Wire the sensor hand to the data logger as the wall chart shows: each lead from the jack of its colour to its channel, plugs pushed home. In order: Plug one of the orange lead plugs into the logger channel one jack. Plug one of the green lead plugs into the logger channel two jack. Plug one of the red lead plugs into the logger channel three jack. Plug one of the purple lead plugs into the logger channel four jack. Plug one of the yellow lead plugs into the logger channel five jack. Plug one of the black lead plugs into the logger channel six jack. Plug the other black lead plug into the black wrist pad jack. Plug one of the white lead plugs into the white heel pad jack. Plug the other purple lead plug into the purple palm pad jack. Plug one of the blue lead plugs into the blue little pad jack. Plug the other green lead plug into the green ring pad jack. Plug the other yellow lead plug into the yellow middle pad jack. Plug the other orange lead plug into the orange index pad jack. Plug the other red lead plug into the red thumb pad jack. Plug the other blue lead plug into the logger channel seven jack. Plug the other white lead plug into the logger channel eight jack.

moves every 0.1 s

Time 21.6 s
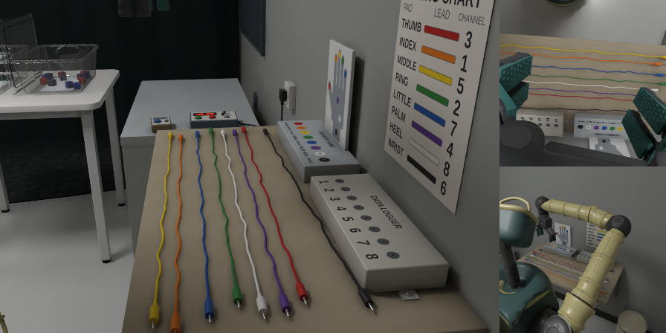C522 R454518473500600500509500600112e458467352

R500500500500500500460
R501502496500501500460
R502505489500504500460
R505511477500508500460
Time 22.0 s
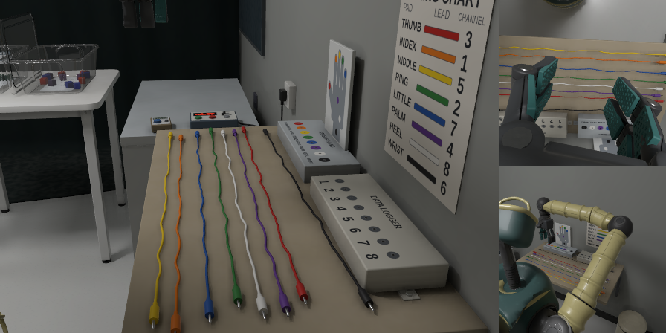C522 R455520469500600500513500599065e458467350

R507516465500512500475
R509520457500515500500
R509522454500516500500
R509523453500516500500
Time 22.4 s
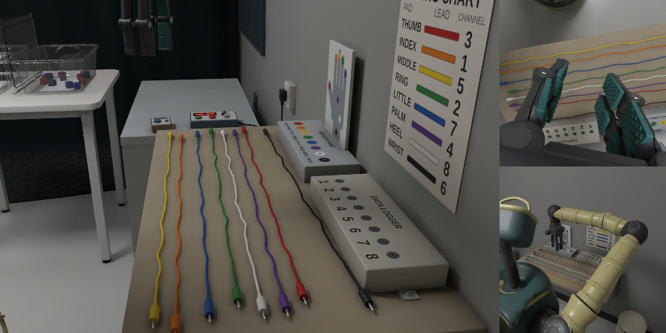C522 R459529451500600501535499594045e458469332

R509522454500516500500
R510522454499516501500
R510522453499516501500
R509522453500516500500
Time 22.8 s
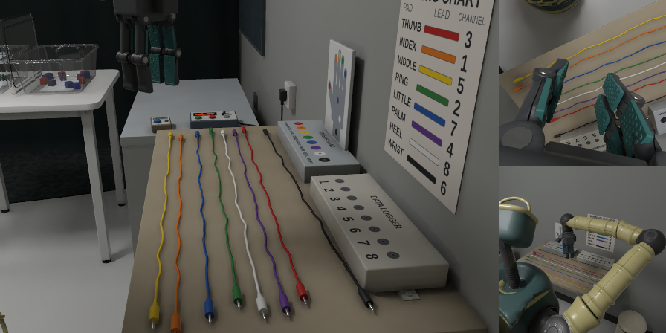C522 R463539430500600500556500583045e455472312

R509522454500516500500
R509522454499516500500
R510522454499516500500
R510523454500516500500
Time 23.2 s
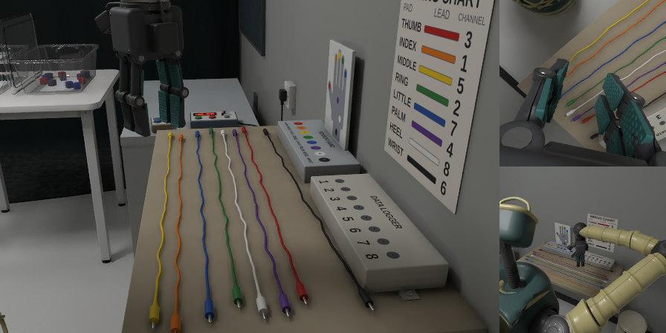C522 R467549410500600501575500566045e449476294

R509523454500516500500
R509522454499516500500
R510521454499516500500e481516463
R509523454499516500500
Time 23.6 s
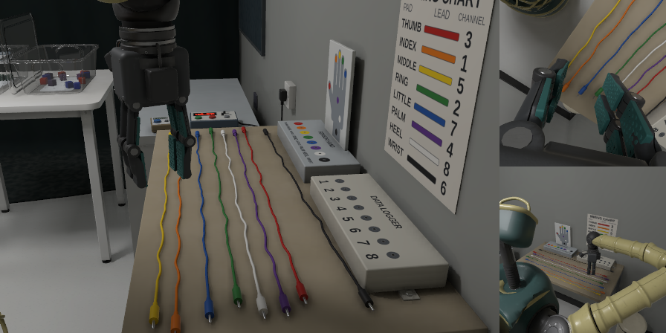C522 R472559389500600500589500546045e441483276

R509524455500516500500
R508526462500515500500
R506530472499514500500
R504534485499513500500
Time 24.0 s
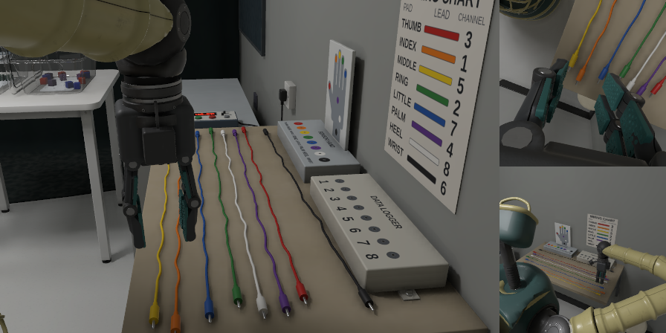C522 R475572375500600501597500525045e434490264

R502537494499512500500e506516497
R500532499499509500500
R499522501500506499500
R499512501500503499500
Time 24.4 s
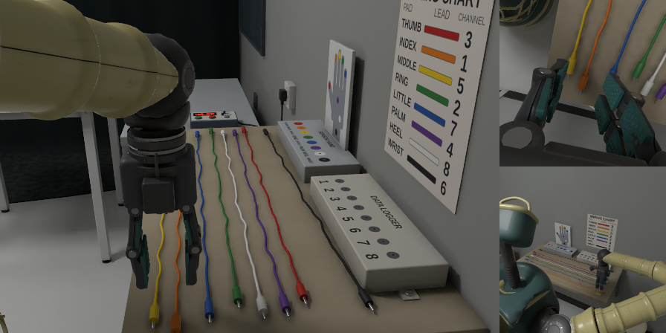C522 R475584374500600500599500513045e436495264

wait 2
R500500500
R500500500
R500501500500500500475
R501505500
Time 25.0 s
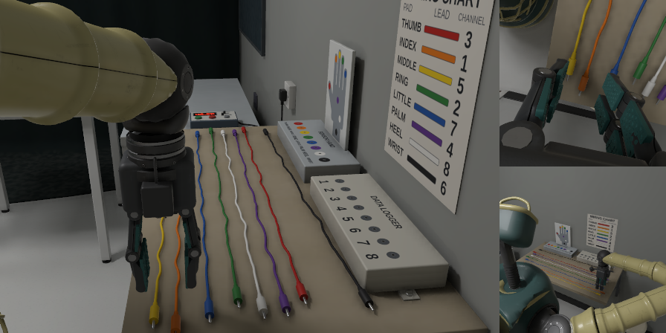C522 R475585374500600500599500513043e436496264

R502510500
R503514500
R503517499
R503517499
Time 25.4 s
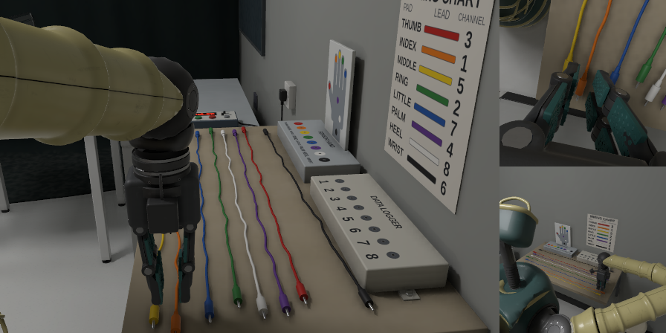C522 R476591373500600500599500513020e438498264

R503516500
R503516500
R502516500
R501514500
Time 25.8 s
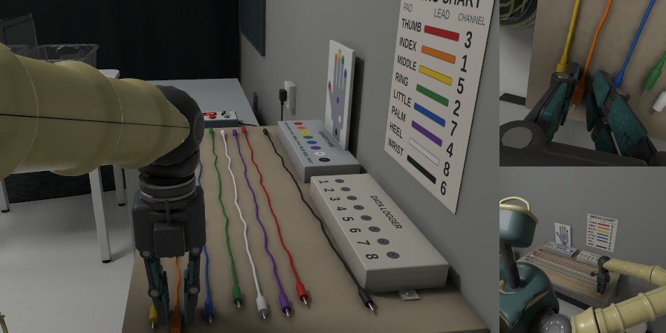C522 R477597373500600500599500513020e440502265

R500510500
R500505500
hold
R500503501500500500480
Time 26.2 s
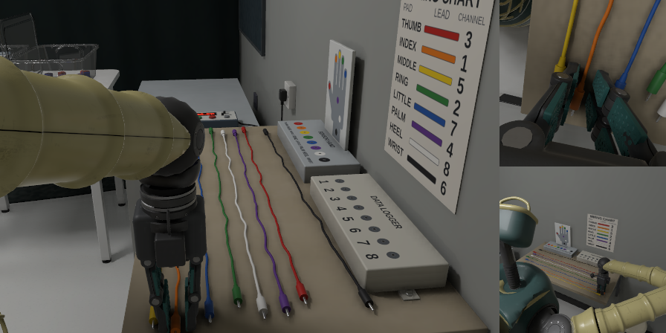C522 R478600373500600500599500513020e440503265

hold
hold
R500502500
Re500505499
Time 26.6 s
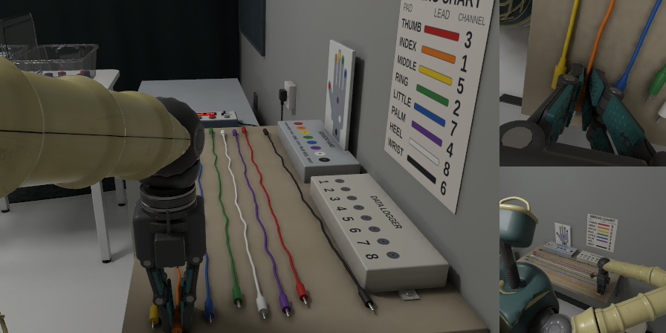C522 R477600373500600500599500513010e441503265

hold
hold
R500501500
R500497500
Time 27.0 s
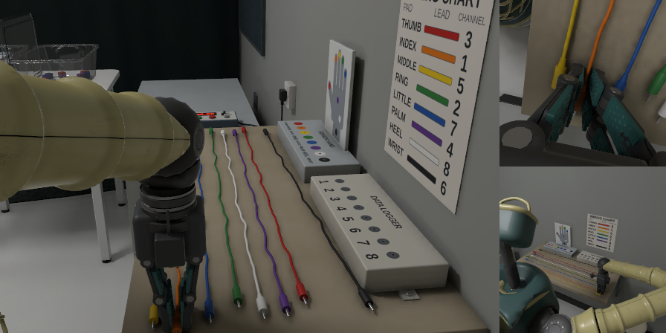C522 R477600373500600500599500513010e440504265

R500490500500501499500
R500481501500504497500
R500474501501507495500
R501471500501511492500
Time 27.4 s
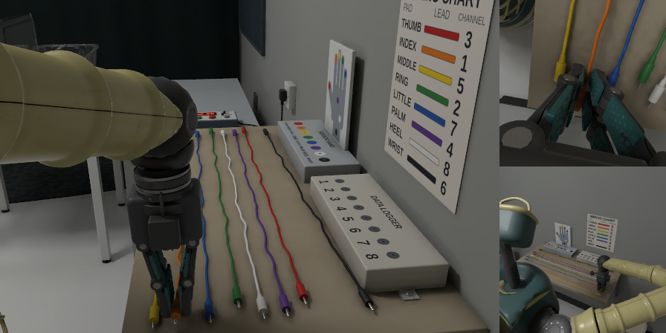C522 R478593373504600501600495507010e438499264

R501472500501514490500
R504477505501515488500
R507481510501515487500e500488505
R512488516502514487500
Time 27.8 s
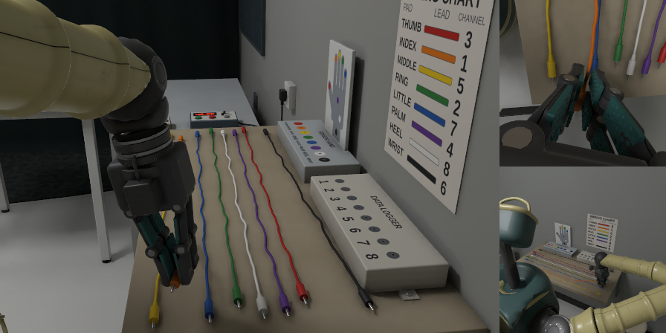C522 R479583375521598500597479486010e435492264

R516494521502513486500
R517497524501513486500
R518497525501513485500
R518497524502513485500
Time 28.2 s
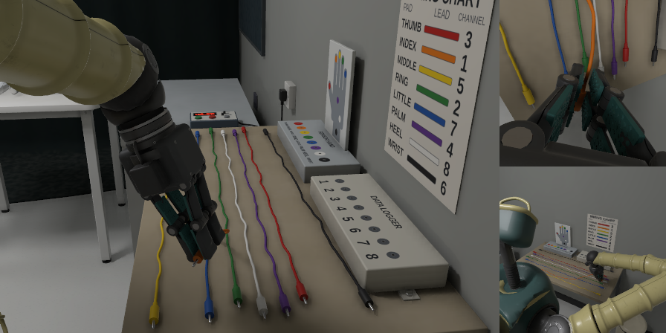C522 R487580385541591496585460467010e443488275

R518497524503512485500
R520496527503511484500e524501535
R521496528503510483500
R521496529503510483500
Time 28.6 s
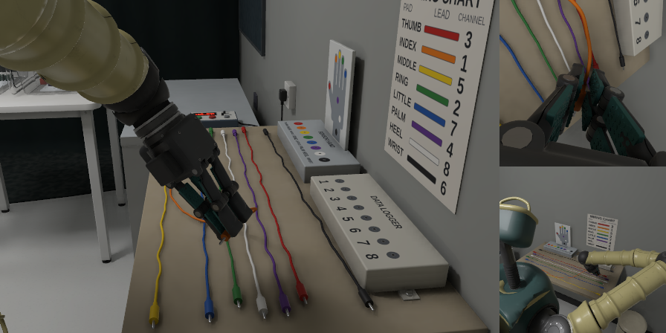C522 R495579396559580491567445451010e452487290

R521497529503510483500
R521497530504509483500
R522496531505507483500
R523495531506506482500
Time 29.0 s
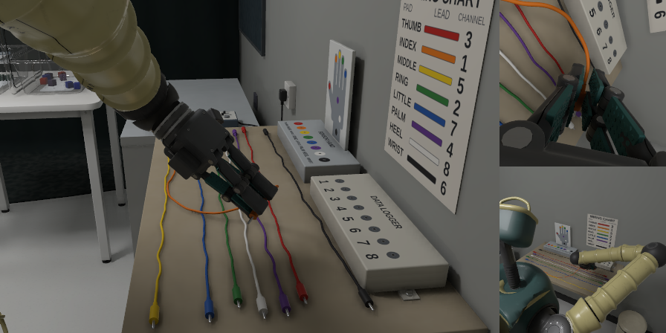C522 R504577409576564487545435439010e461489308

R524496533507505482500
R525496535508503482500e517517534
R525495535509502483500
R525495535511501484500
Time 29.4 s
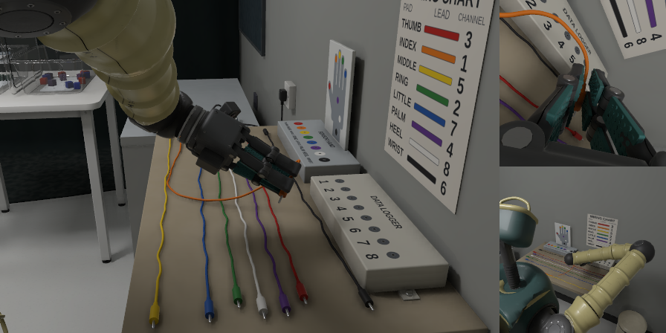C522 R515575424589545488524434429010e468495323

R525495535513500485500
R525496535514499486500
R524496535514498486500
R524496534515497487500
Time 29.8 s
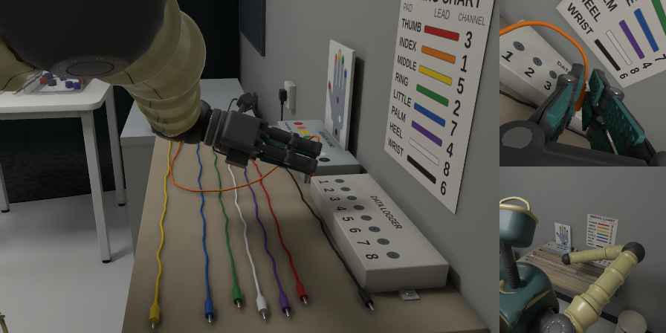C522 R526573439596527496511446416010e473504334

R523497533516497489500
R522496532517496491500
R521497531517496492500
R520499528517496492500
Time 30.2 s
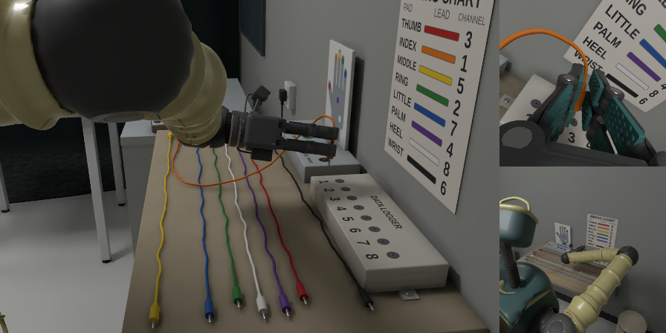C522 R535571453599514505509468406010e476514340

R518502525518496493500
R512510516518496494500
R506516507516497495500
R502516502513498496500
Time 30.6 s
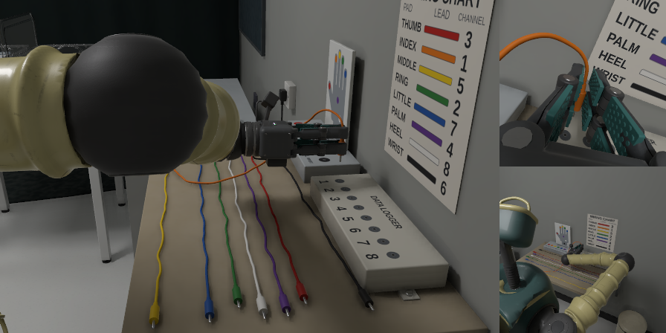C522 R540575461599503511512492401010e478527343

R500511500508499498500
R500506500504499499500
hold
hold
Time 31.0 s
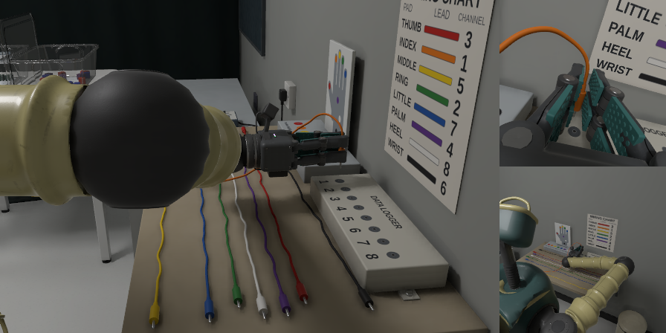C522 R540578461599500513513500401010e478532342

hold
hold
hold
R499506496
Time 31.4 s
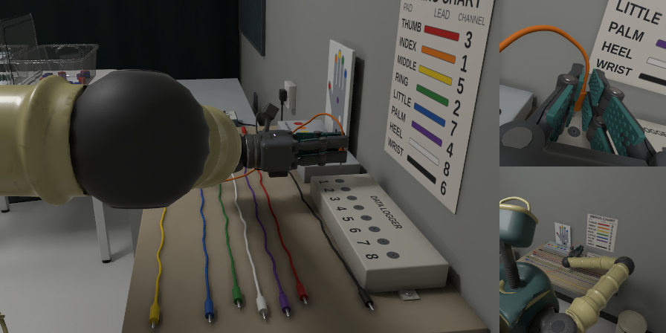C522 R541578461599500513513500401010e478532342

R499512493
R500511495
R500507498
R499505500
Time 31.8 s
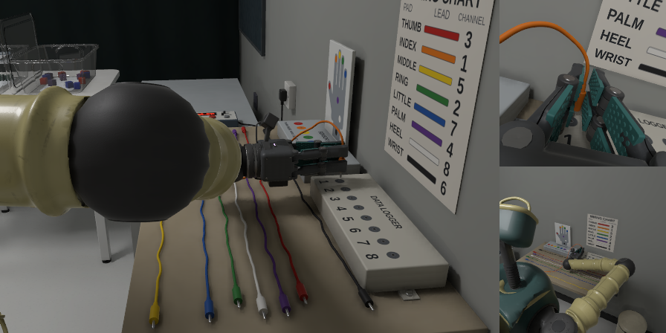C522 R540582459599500513513500401010e478535341

R499505500
R500507500
R500507500
R500505500
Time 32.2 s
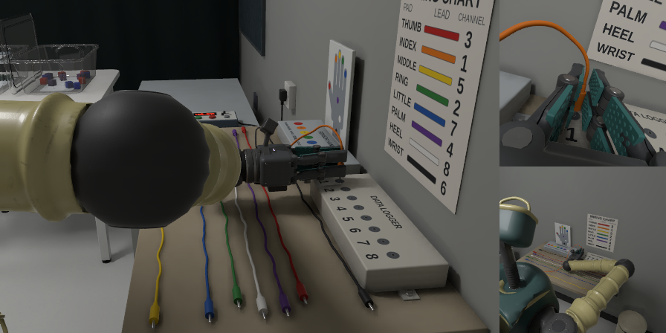C522 R540585459599500513513500401010e478536341

hold
hold
hold
hold
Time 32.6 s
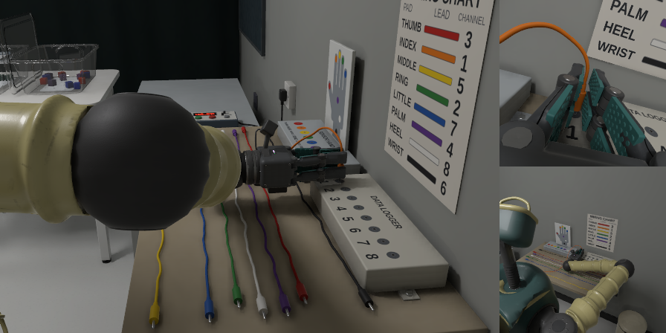C522 R540585459599500513513500401010e478537341

hold
hold
R500504500
R500508500e501500503
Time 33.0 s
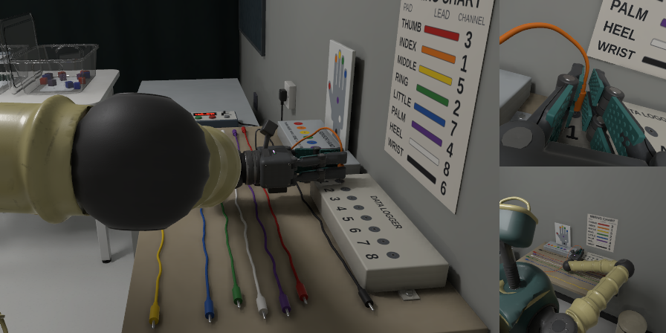C522 R540585459599500513513500401010e478537341

R500510500e500502503
R500512500
hold
hold
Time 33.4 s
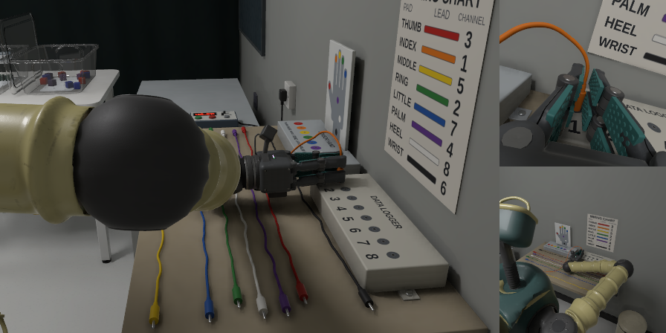C522 R540587459599498513513500401010e478538342

R501503500
R501499500
R500498500
hold
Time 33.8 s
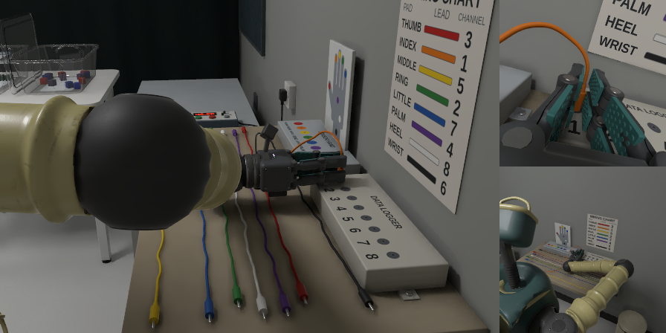C522 R540587459599500513513500401010e478537342

R500498500
hold
R500498500500500500515
R500498500500500500513
hold
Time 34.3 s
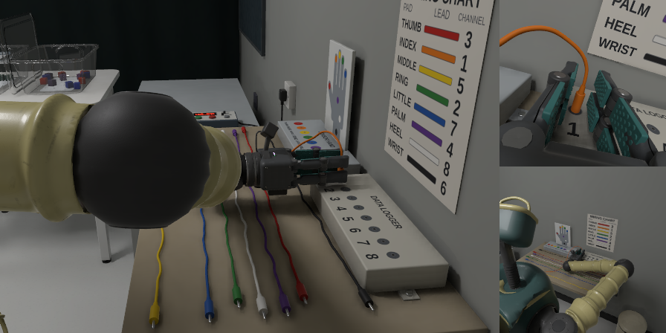C522 R540586459599500513513500401023e478537342

hold
hold
hold
R493498499
R487496498500499501500
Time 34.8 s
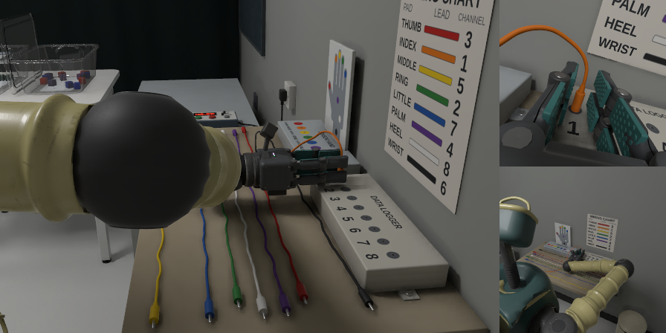C522 R539586459599500513513500401023e478536341

R481491496500495503500
R479486495499491505500
R481484494498487507500
R484485492498484509500
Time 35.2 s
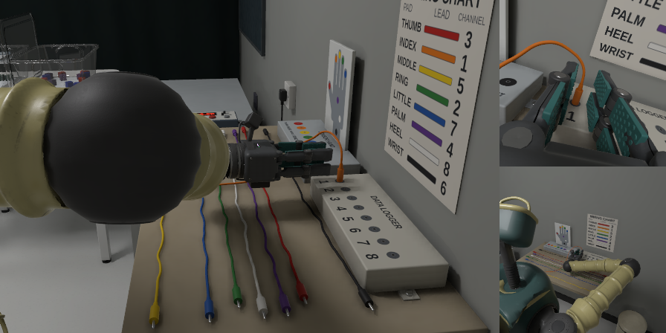C522 R531581457597508525525500403023e477529331

R487490489498483509500
R489494487497482509500
R490498485497482508500
R490500483497481508500e483479457
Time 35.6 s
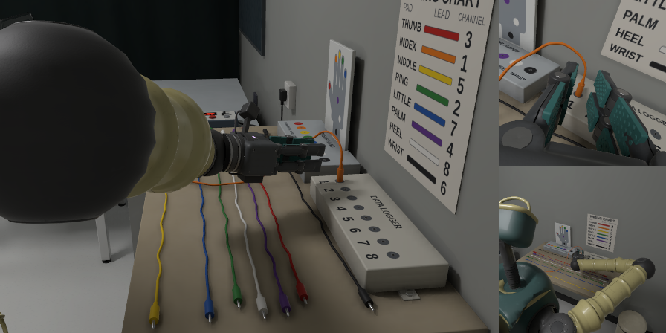C522 R526578453587519545546501411023e472520313

R490501483497481508500e482480460
R491501483497481508500e481480462
R491501482497482507500
R490500481496482506500
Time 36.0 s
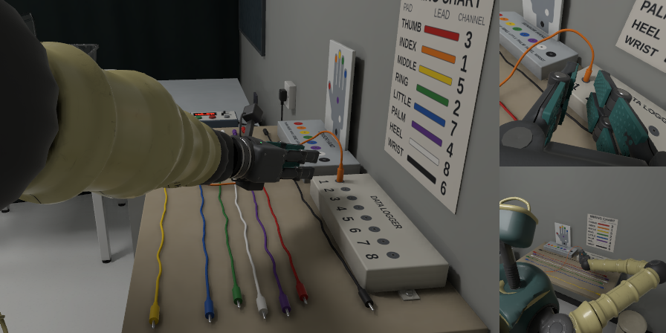C522 R522579444567531567570503428023e464512297

R489501480495481505500
R489500480494481505500
R490501479494481504500
R489501479493481504500
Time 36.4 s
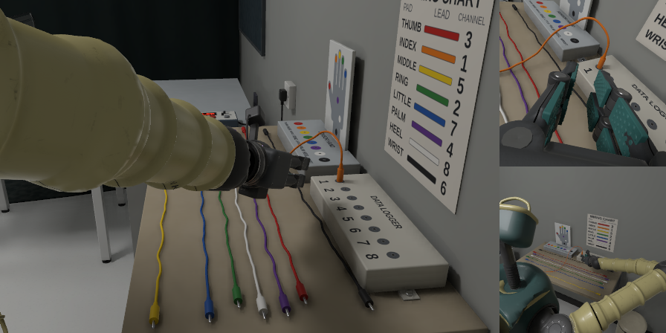C522 R517579435545540580586503450023e456503286

R489502477492482503500
R489501477491483502500
R488501476489483502500
R487501475488484501500
